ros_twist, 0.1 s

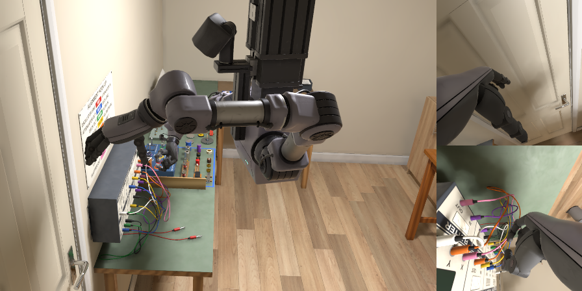R 323 -566 1039, 75 66 -7, -35 30 -89, 7, tips 16 31 109, 22 62 110, 5 44 74, -11 40 66, -27 38 60. L 503 367 1620, 13 -18 -98, -98 15 -16, 96, tips 15 12 123, 26 -105 124, 5 -106 125, -16 -106 122, -40 -102 103. Base. Camera 501 1241 2103, -23 -86 -47, -97 24 4

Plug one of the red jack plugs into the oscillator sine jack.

right_twist: {linear: {x: -0.234, y: 0.105, z: -0.047}, angular: {x: -0.07, y: -0.06, z: 0.46}}
right_gripper: {position: 0.007}
right_thumb: {thumb_x: 0.000, thumb_y: 0.000, thumb_z: 0.000}
right_index: {index_x: 0.000, index_y: 0.000, index_z: 0.000}
right_middle: {middle_x: 0.000, middle_y: 0.000, middle_z: 0.000}
right_ring: {ring_x: 0.000, ring_y: 0.000, ring_z: 0.000}
right_little: {little_x: 0.000, little_y: 0.000, little_z: 0.000}
left_twist: {linear: {x: 0.000, y: 0.000, z: 0.000}, angular: {x: 0.00, y: 0.00, z: 0.00}}
left_gripper: {position: 0.096}
left_thumb: {thumb_x: 0.000, thumb_y: 0.000, thumb_z: 0.000}
left_index: {index_x: 0.000, index_y: 0.000, index_z: 0.000}
left_middle: {middle_x: 0.000, middle_y: 0.000, middle_z: 0.000}
left_ring: {ring_x: 0.000, ring_y: 0.000, ring_z: 0.000}
left_little: {little_x: 0.000, little_y: 0.000, little_z: 0.000}
cmd_vel: {linear: {x: 0.000, y: 0.000}, angular: {z: 0.00}}
